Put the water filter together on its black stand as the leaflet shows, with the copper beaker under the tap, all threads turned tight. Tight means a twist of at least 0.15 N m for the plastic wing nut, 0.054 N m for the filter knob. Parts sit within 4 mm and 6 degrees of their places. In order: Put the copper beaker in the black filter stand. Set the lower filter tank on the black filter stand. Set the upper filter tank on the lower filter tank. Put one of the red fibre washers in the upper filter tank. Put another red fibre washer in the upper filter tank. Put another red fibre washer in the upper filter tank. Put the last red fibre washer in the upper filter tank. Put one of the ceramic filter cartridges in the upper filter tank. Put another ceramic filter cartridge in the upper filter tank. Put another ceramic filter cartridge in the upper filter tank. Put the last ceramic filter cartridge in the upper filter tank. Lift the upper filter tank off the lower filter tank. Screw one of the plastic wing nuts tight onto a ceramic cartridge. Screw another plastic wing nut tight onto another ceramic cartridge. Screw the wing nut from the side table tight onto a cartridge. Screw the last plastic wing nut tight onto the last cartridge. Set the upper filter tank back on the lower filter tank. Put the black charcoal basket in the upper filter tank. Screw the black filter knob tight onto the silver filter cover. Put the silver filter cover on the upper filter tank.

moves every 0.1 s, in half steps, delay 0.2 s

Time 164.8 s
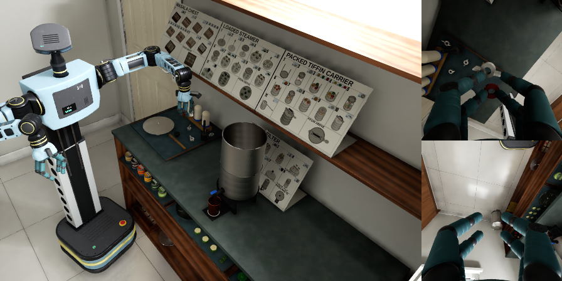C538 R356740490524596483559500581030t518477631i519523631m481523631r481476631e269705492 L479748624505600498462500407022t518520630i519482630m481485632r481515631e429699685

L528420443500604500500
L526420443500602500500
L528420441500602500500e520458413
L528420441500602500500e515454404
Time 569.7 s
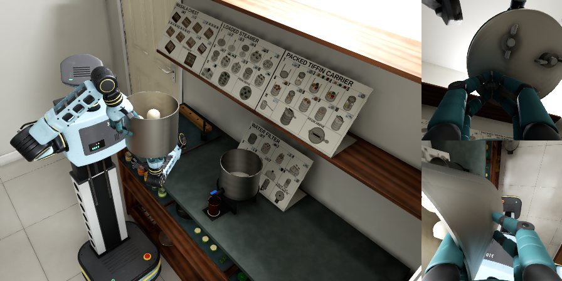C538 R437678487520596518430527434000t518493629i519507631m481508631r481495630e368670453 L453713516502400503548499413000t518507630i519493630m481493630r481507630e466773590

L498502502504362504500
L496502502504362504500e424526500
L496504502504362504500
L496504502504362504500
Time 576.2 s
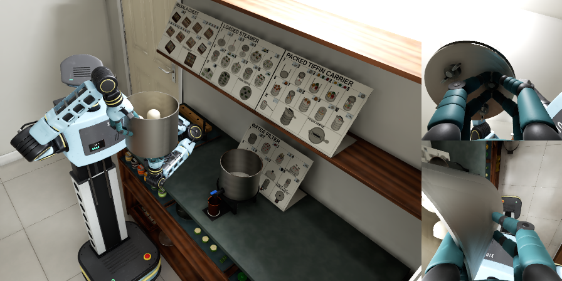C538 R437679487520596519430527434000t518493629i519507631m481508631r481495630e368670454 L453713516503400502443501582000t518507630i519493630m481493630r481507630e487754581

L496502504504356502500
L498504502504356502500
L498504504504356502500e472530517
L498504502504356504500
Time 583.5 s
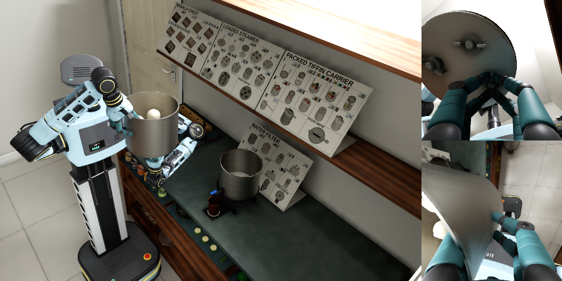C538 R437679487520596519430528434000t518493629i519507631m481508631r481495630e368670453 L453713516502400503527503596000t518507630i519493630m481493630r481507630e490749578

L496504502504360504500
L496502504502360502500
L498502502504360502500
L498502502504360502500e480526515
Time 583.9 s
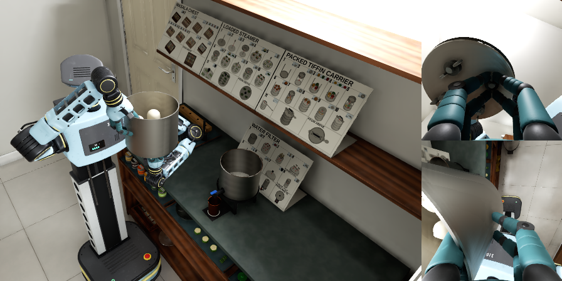C538 R437679487520596519430527434000t518493629i519507631m481508631r481495630e368670454 L453713516503400503452501588000t518507630i519493630m481493630r481507630e488753580

L498504502504360504500
L496504502504360504500
L496504502504360504500
L496504504504360502500e472528515
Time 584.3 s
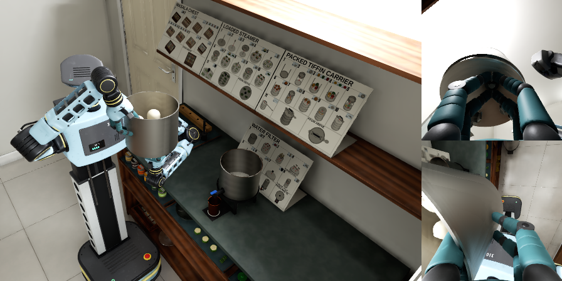C538 R437678487520596519430527434000t518493629i519507631m481508631r481495630e368670454 L454713516503400503404498527000t518507630i519493630m481493630r481507630e484758583

L496502504504360502500
L496504504504360502500
L498504502504360504500
L498504502504360504500e460532515
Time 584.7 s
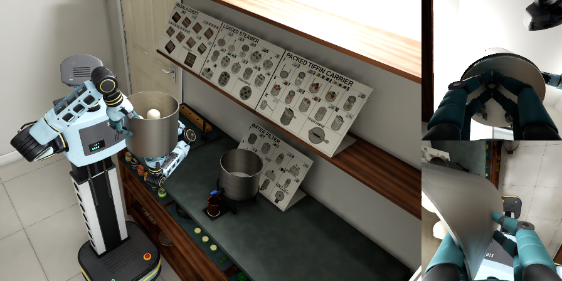C538 R437678487520596519430527434000t518493629i519507631m481508631r481495630e368670454 L453713516502400503414496449000t518507630i519493630m481493630r481508630e480763586

L498502502504360504500
L496502502504360504500
L496504502504360504500
L496504502504360504500e448532511
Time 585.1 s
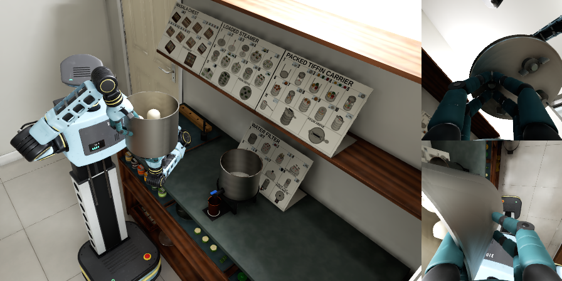C538 R437678487520596519430527434000t518493629i519507631m481508631r481495630e368670453 L454712516503400503478496403000t518507630i519493630m481493630r481508630e473768588

L498504502504360504500
L498502502504360504500
L498502502504358504500
L498504502506358504500e428530504
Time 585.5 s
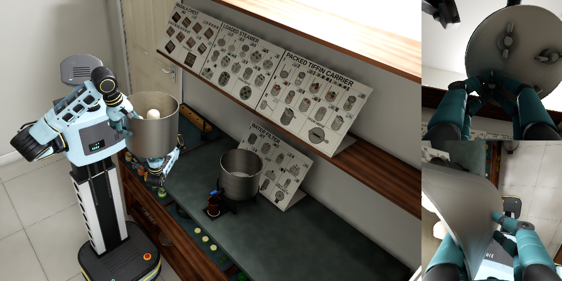C538 R437678487520596519430527434000t518493629i519507631m481508631r481495630e368670453 L453712516502400503555498416000t518507630i519493630m481493630r481507630e464773590

L496504504506360504500
L496504504504360504500
L498502502504360504500e416520492
L498502502504360504500
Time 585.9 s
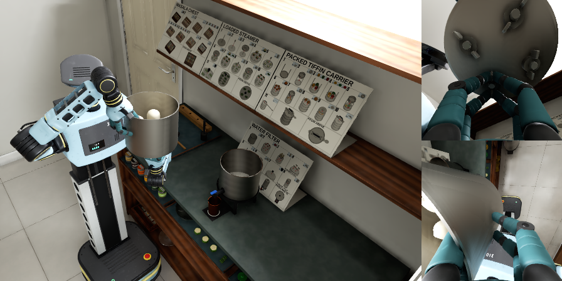C538 R437678487520596519430527434000t518493629i519507631m481508631r481495630e368670454 L453712516502400503598502482000t518507630i519493630m481493630r481507630e452779590

L498504502504360504500
L498504502504360504500e409508479
L498504502504360504500
L498504502504366504500
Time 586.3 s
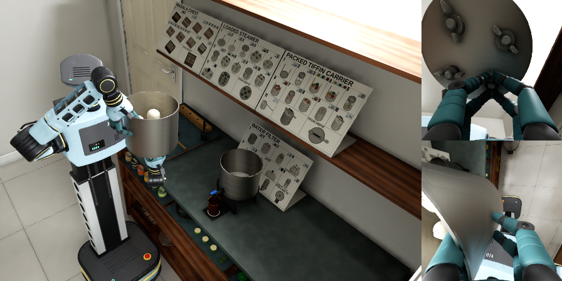C538 R437678487520596519430527434000t518493629i519507631m481508631r481495630e368670453 L453712516502400503581503559000t518507630i519493630m481493630r481507630e438782589

L498504502502404504500
hold
L500504502500482502500
L500504504
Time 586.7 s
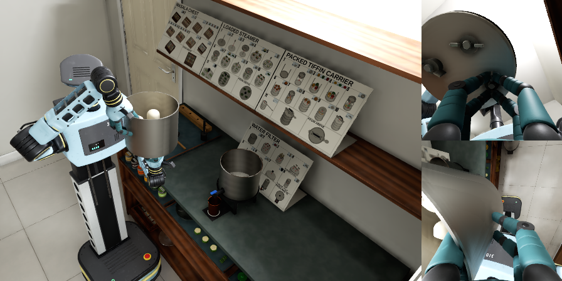C538 R437678487520596518430527434000t518493629i519507631m481508631r481495630e368670453 L453712516502400503526503597000t518507630i519493630m481493630r481507630e423782584

hold
hold
L498494504
L498486504500506500500e514502500
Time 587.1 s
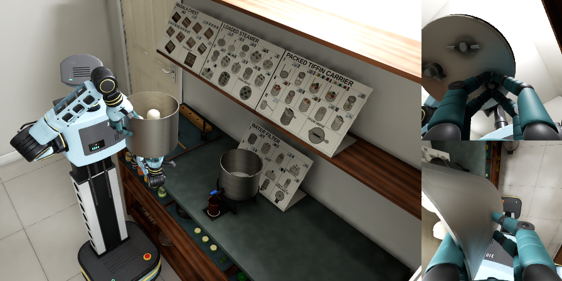C538 R437679487520596518430527434000t518493629i519507631m481508631r481495630e368670453 L453712516503400503522503598000t518507630i519493630m481493630r481507630e421782584

L498484504500544498500
L498490502498586496500
L498494502496620496500
L498498502496632496500e591498523
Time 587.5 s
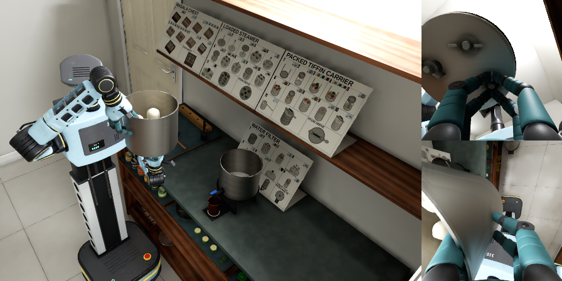C538 R437678487521596519430529434000t518493629i519507631m481508631r481495630e368670453 L453711516503400503534503594000t518507630i519493630m481493630r481507630e423782584

L498498504496636496500
L498498504498636496500
L498498504498636496500
L496498502496636496500e588478508
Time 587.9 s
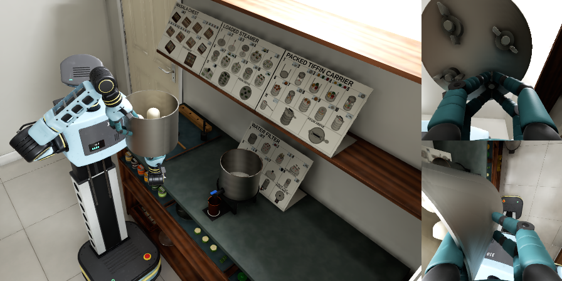C538 R437678487521596520430529434000t518493629i519507631m481508631r481495630e368670453 L454711516503400503590504544000t518507630i519493630m481493630r481507630e437782588

L496498502496636496500
L496498502496636496500
L498498502496636496500
L498498502496636496500
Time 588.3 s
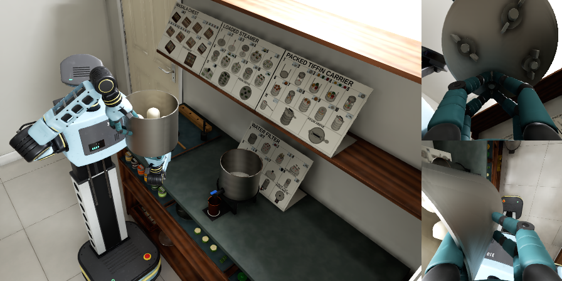C538 R437678487521596520430529434000t518493629i519507631m481508631r481495630e368670453 L454711516503400503594502466000t518507630i519493630m481493630r481507630e452779590

L496498502496636496500e568466492
L496498502496636496500
L496496502496636496500
L496496502496636496500
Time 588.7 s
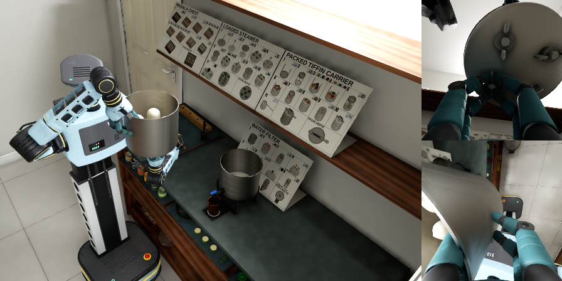C538 R437678487521596520430529434000t518493629i519507631m481508631r481495630e368670453 L454711516503400503542499409000t518507630i519493630m481493630r481507630e464774590

L496496502496636496500
L496498502496628496500e544468485
L496498502496590496500
L496498502498548498500
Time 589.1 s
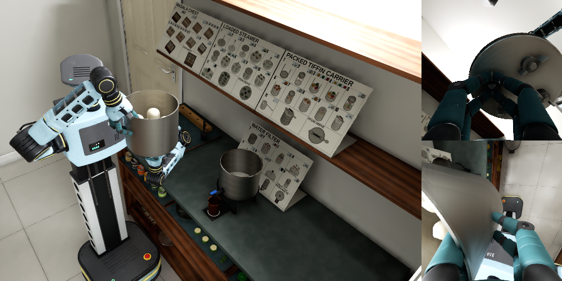C538 R437678487521596520431529434000t518493629i519507631m481508631r481495630e368670453 L454710516503400502464497407000t518507630i519493630m481493630r481507630e473768589

hold
hold
hold
L496506502
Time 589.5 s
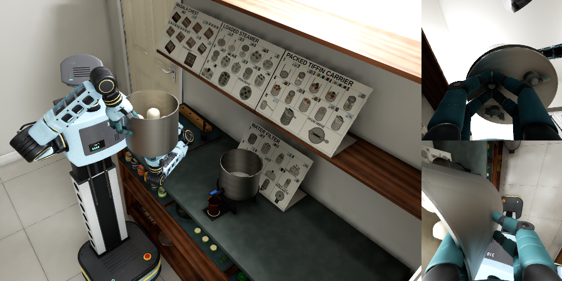C538 R437678487521596520431529434000t518493629i519507631m481508631r481495630e368670453 L454711516503400502438497422000t518507630i519493630m481493630r481507630e477765587

L496514502500496500500
L496516502500476500500
L496510502500452500500
L496504502502434502500
L496502502502426502500
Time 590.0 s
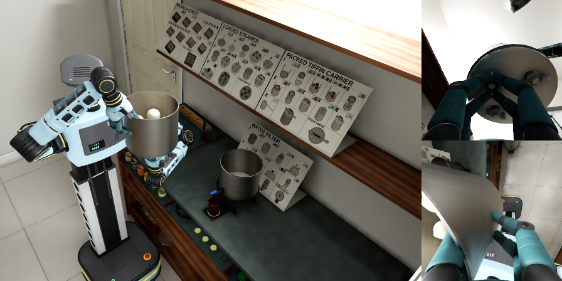C538 R437678487520596519430528434000t518493629i519507631m481508631r481495630e368670453 L454712516503400503440496420000t518507630i519493630m481493630r481507630e476766587

L496502502502422502500e478516505
L496502502502418502500
L498502502502416502500
L498504502504414502500
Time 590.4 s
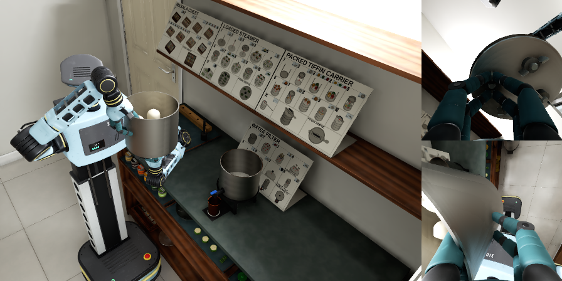C538 R437678487520596518430527434000t518493629i519507631m481508631r481495630e368670453 L453712516503400503476497403000t518507630i519493630m481493630r481507630e472769588

L498504502504414502500
L496502504502414502500
L496502504502414502500e466520503
L496502502502414502500
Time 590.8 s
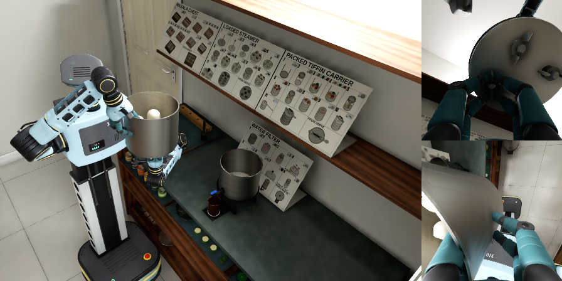C538 R437678487520596518430527434000t518493629i519507631m481508631r481495630e368670453 L454712516503400503524498403000t518507630i519493630m481493630r481507630e467772589

L498502502504414502500
L498502502504414502500
L498502502502414502500
L496502502502414502500
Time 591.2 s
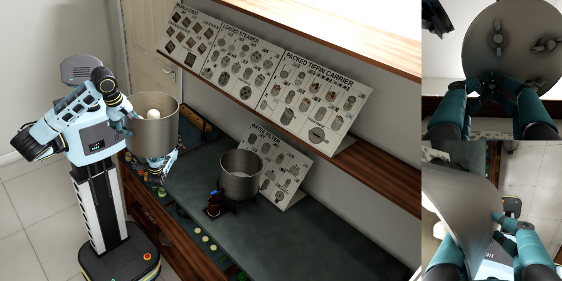C538 R437678487520596518430527434000t518493629i519507631m481508631r481495630e368670454 L453712516502400503567499426000t518507630i519493630m481493630r481507630e461775590

L496502502502414502500e456516499
L496502502504414502500
L496502502504414502500
L498504504502414502500
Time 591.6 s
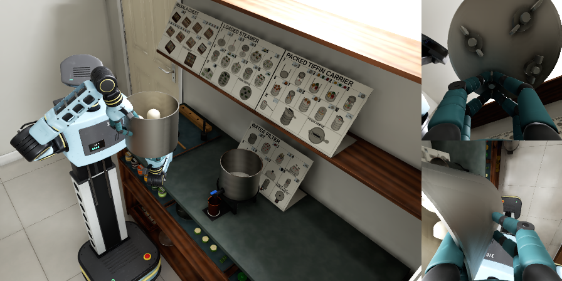C538 R437678487520596518430527434000t518493629i519507631m481508631r481495630e368670454 L453712516502400503594501467000t518507630i519493630m481493630r481507630e453778590

L498502504502414502500
L498502502502414502500e448510493
L498502502502414504500
L498502502502414504500
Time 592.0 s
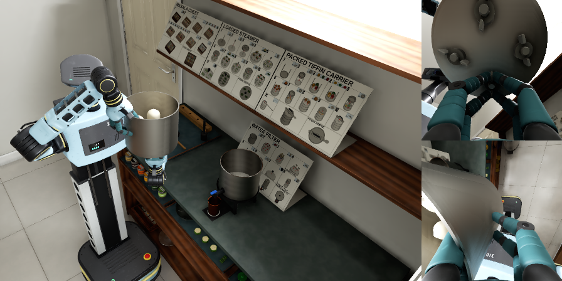C538 R437678487520596518430527434000t518493629i519507631m481508631r481495630e368670454 L453712516502400503599502515000t518507630i519493630m481493630r481507630e445781590

L498502502502414504500
L496502502504414502500e446504488
L496502502504414502500
L498502504502414502500
